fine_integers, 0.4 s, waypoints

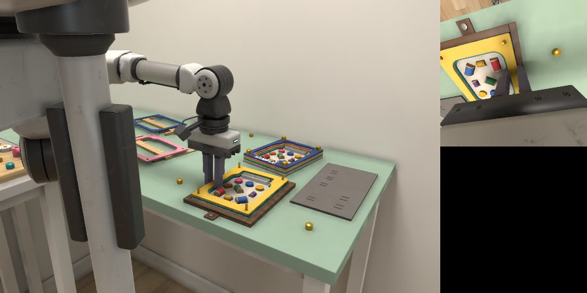R 477 -193 28, 0 0 -100, 35 94 0, 17. Base. Camera -205 -377 371, 91 23 -35, 25 -97 1
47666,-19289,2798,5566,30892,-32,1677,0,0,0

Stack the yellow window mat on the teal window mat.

47663,-19289,2700,5566,30883,-40,3177,-8,6,-1
